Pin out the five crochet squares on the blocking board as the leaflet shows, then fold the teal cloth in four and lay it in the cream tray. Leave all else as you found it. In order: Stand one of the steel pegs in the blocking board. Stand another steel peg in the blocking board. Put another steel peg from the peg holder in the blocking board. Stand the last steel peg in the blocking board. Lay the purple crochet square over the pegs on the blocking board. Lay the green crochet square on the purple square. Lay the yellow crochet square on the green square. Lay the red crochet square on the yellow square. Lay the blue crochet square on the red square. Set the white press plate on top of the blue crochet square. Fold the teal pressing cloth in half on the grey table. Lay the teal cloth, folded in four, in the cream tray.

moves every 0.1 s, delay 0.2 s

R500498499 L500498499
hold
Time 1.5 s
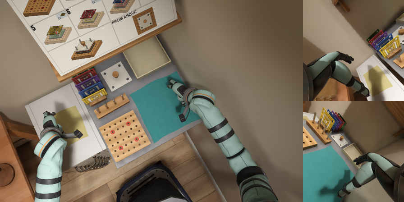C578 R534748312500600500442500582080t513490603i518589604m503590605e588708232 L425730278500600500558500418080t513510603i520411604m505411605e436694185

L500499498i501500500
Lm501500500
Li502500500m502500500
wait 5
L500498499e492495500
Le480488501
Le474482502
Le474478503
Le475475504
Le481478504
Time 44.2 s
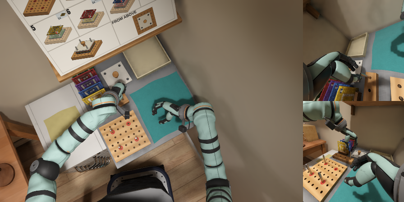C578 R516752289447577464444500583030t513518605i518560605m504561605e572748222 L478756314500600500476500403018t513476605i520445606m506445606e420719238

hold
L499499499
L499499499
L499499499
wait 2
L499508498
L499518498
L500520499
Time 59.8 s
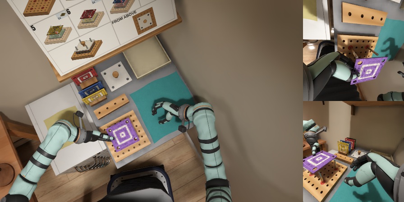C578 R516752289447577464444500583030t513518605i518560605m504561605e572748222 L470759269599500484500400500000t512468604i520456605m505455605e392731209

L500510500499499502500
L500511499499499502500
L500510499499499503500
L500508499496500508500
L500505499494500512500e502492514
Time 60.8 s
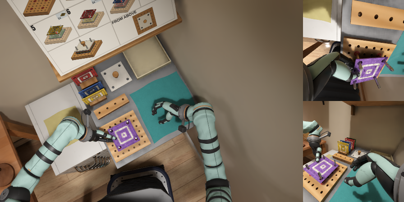C578 R516752289447577464444500583030t513518605i518560605m504561605e571748222 L470769269596524485526405515000t512468604i520456605m505455605e394727216

L500503499494500512500
hold
L500499499499501502500
hold
hold
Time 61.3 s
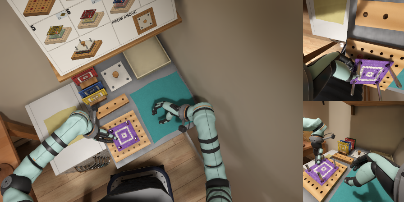C578 R516752290447577464444500583030t513518605i518560605m504561605e572748222 L470772270589542482545415526000t511468604i520456605m505454605e397721225

Lt503489496i498505498m500506497
Lt501496499i499502499m500502499
Lt500501500i500499500m500499500
hold
Lt500502500i500498500m500499500
Lt500502500i500498500m500498500
Lt500506500i500493500m500494500
Lt501505500i500493500
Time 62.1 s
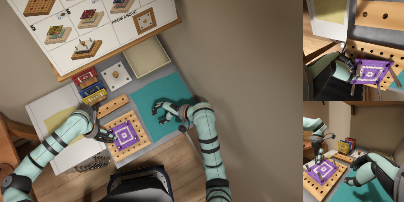C578 R516752289447577464444500583030t513518605i518560605m504561605e572748222 L470772270589542481546415526004t511470604i520454605m505452606e397721225

Lm500497500
Lt501501500
L498498498
L489495495501500500500t501500500
L480492494504501501500
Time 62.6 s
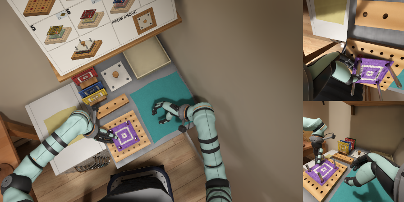C578 R516752289447577464444500583030t513518605i518560605m504561605e572748222 L470772270589542481546415526015t512475604i520447605m505446606e397721225

L474491507512503503500
L472491523520506504500
L472492531524508505500
L473492534526508506500e494501493
L472492534527507506500e495504491
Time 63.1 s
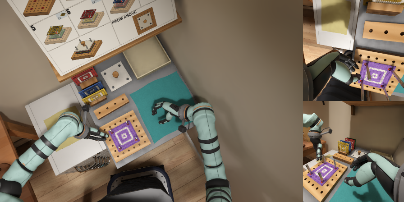C578 R516752289447577464444500583030t513518605i518560605m504561605e572748222 L459769273586549484550414509015t513475604i520447605m505446606e390718221

L472492533527507506500e495504490
L472492532527507506500
L472492533527507506500
L471493533527507506500
L471493533527507506500
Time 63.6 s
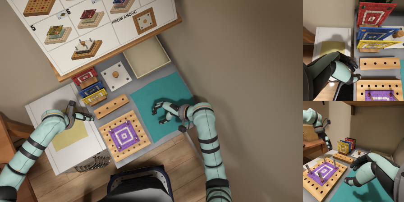C578 R516752289447577464444500583030t513518605i518560605m504561605e571748222 L443766292578562500557428461015t513475604i520447605m505446606e387719217

L472493533527507506500
L472493533527507506500
L472493533527507506500
L473494533527507506500
L477497536524506505500
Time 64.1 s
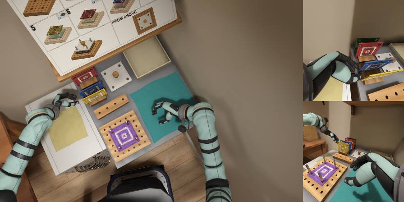C578 R515752289447577464444500583030t513518605i518560605m504561605e571748222 L427763311572566521555464425015t513475604i520447605m505446606e386722213

L482501538519505504500
L490504536512502503500
L498506530
L502504517
hold
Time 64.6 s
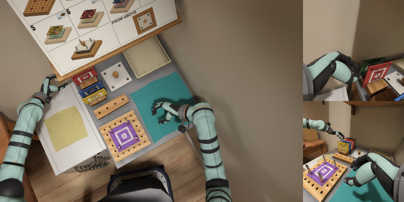C578 R515752289447577464444500583030t513518605i518560605m504561605e571748222 L415762331570562536547499412015t513475604i520447605m505446606e393721222

hold
hold
hold
hold
hold
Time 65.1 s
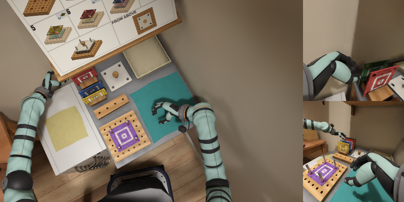C578 R516752289447577464444500583030t513518605i518560605m504561605e572748222 L415764336569562538548500412015t513475604i520447605m505446606e398720227

hold
L501497499
hold
L501498498
hold
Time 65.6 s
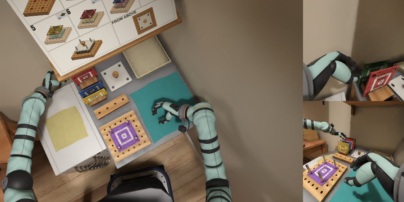C578 R516752289447577464444500583030t513518605i518560605m504561605e571748222 L415764336569562538548500412015t513475604i520447605m505446606e399720227

L504501501
L510506506501501500500
L515510508
L516511507
L512508504500500500500
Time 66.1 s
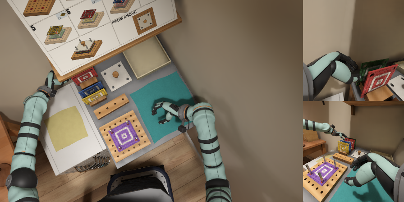C578 R515752289447577464444500583030t513518605i518560605m504561605e571748222 L418766338570561537547500412015t513475604i520447605m505446606e402720229

L506502501
hold
hold
hold
L500498498
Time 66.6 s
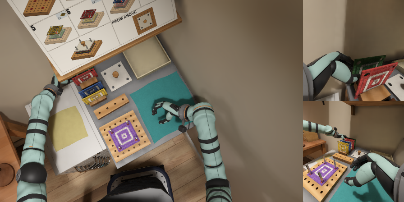C578 R516752290447577464444500583030t513518605i518560605m504561605e571748222 L422769340570561537547500412015t513475604i520447605m505446606e409720234

hold
L499498497
hold
hold
hold
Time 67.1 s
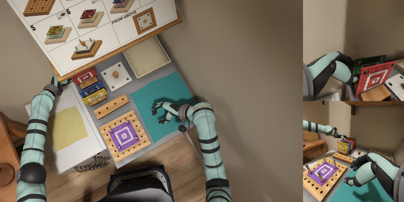C578 R516752290447577464444500583030t513518605i518560605m504561605e571748222 L422770340570561537547500412015t513475604i520447605m505446606e409720233

Lt500496500i500505500m500506499
hold
Lt500496500i500506500m500506500
Lt500496500i500506500m500505500
Li500506500m500505500
Lt500496501i500505500m500505500
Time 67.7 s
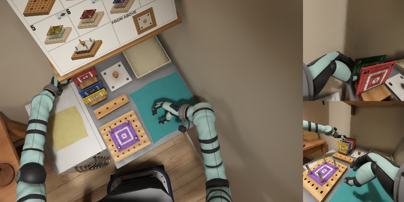C578 R516752289447577464444500583030t513518605i518560605m504561605e571748222 L422770340570561537547500412007t513471604i520451606m505452605e409720233

Lt500497499i499502499m500501499
Lt501490496i499504497m500503497
Lt502484493i498507496m499506496
hold
L500488499t502484494i498508497m499507497
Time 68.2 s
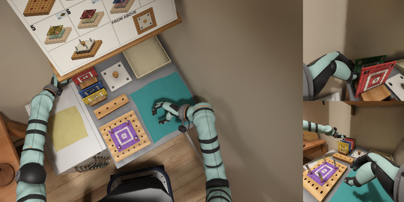C578 R516752289447577464444500583030t513518605i518560605m504561605e571748222 L422769340570561537547500412001t513470605i520456606m506455605e409720233

L500472499i498509497
L501460498
L501455497
L501453497
L501453497
